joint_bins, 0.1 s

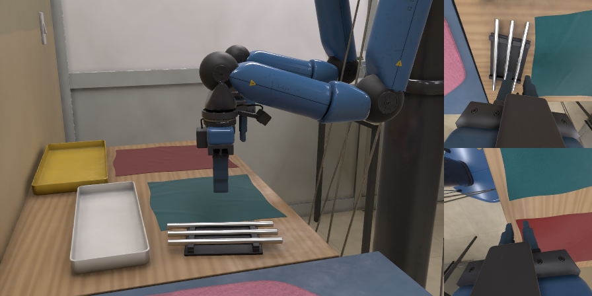R joints 2 -22 125 0 -104 -91, 298 -222 102, 0 0 -100, 100 -2 0, 22. L joints -9 3 104 0 -107 -4, 446 158 113, 0 0 -100, -23 -97 0, 26. Torso joints 774. Base. Camera 658 983 434, -24 -93 -28, -97 26 -1

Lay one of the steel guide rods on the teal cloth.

127 128 127 128 129 129 61 128 127 128 128 129 128 70 121 128 128 128
